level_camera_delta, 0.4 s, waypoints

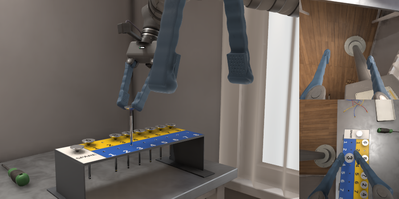R -47 120 797, -30 87 -38, -79 0 61, 31. L 65 28 382, 0 100 0, 75 0 66, 124. Camera 336, 0 14 99, 100 0 0

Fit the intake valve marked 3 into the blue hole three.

R501529500500500501490 L500500500
